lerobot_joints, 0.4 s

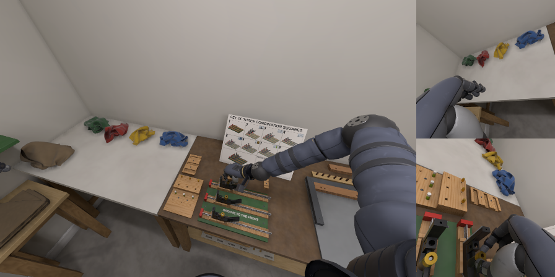R joints 89 47 -141 101 -11 -19 109, 505 -217 81, 7 5 -100, 84 53 8, 3, tips 15 33 124, 16 58 125, 7 45 63, -10 42 56, -22 41 51. L joints 103 97 -68 133 90 -86 37, 372 370 479, 0 0 -100, -100 0 0, 96, tips 15 12 123, 21 -106 124, 4 -106 125, -13 -107 122, -28 -104 102. Torso joints 892. Base. Camera 131 -20 747, 72 -18 -68, -24 -97 0
{"right_j1.pos": 88.9, "right_j2.pos": 46.8, "right_j3.pos": -141.4, "right_j4.pos": 101.2, "right_j5.pos": -11.4, "right_j6.pos": -18.9, "right_j7.pos": 109.2, "right_grip.pos": 3, "right_thumb_x.pos": 14.7, "right_thumb_y.pos": 33.2, "right_thumb_z.pos": 124.0, "right_index_x.pos": 15.9, "right_index_y.pos": 57.8, "right_index_z.pos": 125.0, "right_middle_x.pos": 6.9, "right_middle_y.pos": 44.7, "right_middle_z.pos": 62.8, "right_ring_x.pos": -10.2, "right_ring_y.pos": 41.9, "right_ring_z.pos": 56.2, "right_little_x.pos": -21.7, "right_little_y.pos": 41.1, "right_little_z.pos": 51.1, "left_j1.pos": 103.1, "left_j2.pos": 96.8, "left_j3.pos": -68.5, "left_j4.pos": 133.1, "left_j5.pos": 90.5, "left_j6.pos": -86.5, "left_j7.pos": 36.8, "left_grip.pos": 100, "left_thumb_x.pos": 15.1, "left_thumb_y.pos": 12.0, "left_thumb_z.pos": 123.1, "left_index_x.pos": 21.1, "left_index_y.pos": -105.7, "left_index_z.pos": 124.2, "left_middle_x.pos": 4.0, "left_middle_y.pos": -106.2, "left_middle_z.pos": 125.3, "left_ring_x.pos": -12.5, "left_ring_y.pos": -106.9, "left_ring_z.pos": 121.5, "left_little_x.pos": -28.1, "left_little_y.pos": -104.4, "left_little_z.pos": 102.2, "t1.pos": 891.6, "forward.pos": 0.0, "left.pos": 0.0, "turn_left.pos": 0.0}

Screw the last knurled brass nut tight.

{"right_j1.pos": 71.9, "right_j2.pos": 44.0, "right_j3.pos": -117.7, "right_j4.pos": 107.3, "right_j5.pos": 16.5, "right_j6.pos": -67.7, "right_j7.pos": 114.4, "right_grip.pos": 0, "right_thumb_x.pos": 16.9, "right_thumb_y.pos": 47.5, "right_thumb_z.pos": 119.5, "right_index_x.pos": 17.8, "right_index_y.pos": 45.6, "right_index_z.pos": 121.1, "right_middle_x.pos": 6.8, "right_middle_y.pos": 44.7, "right_middle_z.pos": 62.7, "right_ring_x.pos": -10.1, "right_ring_y.pos": 43.4, "right_ring_z.pos": 55.5, "right_little_x.pos": -21.5, "right_little_y.pos": 41.8, "right_little_z.pos": 51.2, "left_j1.pos": 103.1, "left_j2.pos": 96.8, "left_j3.pos": -68.5, "left_j4.pos": 132.7, "left_j5.pos": 90.6, "left_j6.pos": -86.5, "left_j7.pos": 36.5, "left_grip.pos": 100, "left_thumb_x.pos": 15.1, "left_thumb_y.pos": 12.0, "left_thumb_z.pos": 123.1, "left_index_x.pos": 21.1, "left_index_y.pos": -105.7, "left_index_z.pos": 124.2, "left_middle_x.pos": 4.0, "left_middle_y.pos": -106.2, "left_middle_z.pos": 125.3, "left_ring_x.pos": -12.5, "left_ring_y.pos": -106.9, "left_ring_z.pos": 121.5, "left_little_x.pos": -28.1, "left_little_y.pos": -104.4, "left_little_z.pos": 102.2, "t1.pos": 890.1, "forward.pos": 0.0, "left.pos": 0.0, "turn_left.pos": 0.0}
